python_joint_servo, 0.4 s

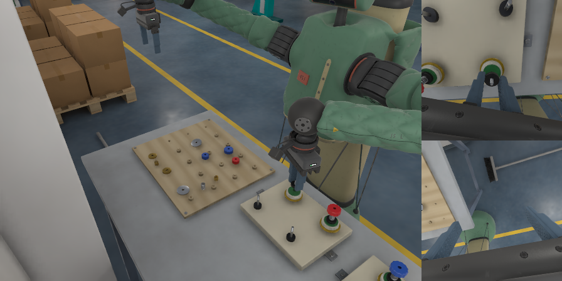R joints 125 64 -100 112 -68 104 -131, 645 -367 1091, 0 0 -100, 0 -100 0, 110. L joints 131 71 -123 132 103 -86 43, 546 341 898, 0 0 -100, -26 -97 0, 24. Torso joints 465. Camera 1048 765 1497, -40 -70 -59, -86 52 -3
right.servo_j([2.184, 1.109, -1.746, 1.946, -1.181, 1.813, -2.278])
right.gripper.move(0.110)
left.servo_j([2.279, 1.233, -2.142, 2.312, 1.798, -1.504, 0.747])
left.gripper.move(0.024)
torso.move(0.465)

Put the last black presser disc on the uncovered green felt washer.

left.servo_j([2.270, 1.234, -2.144, 2.314, 1.789, -1.497, 0.746])
left.gripper.move(0.020)
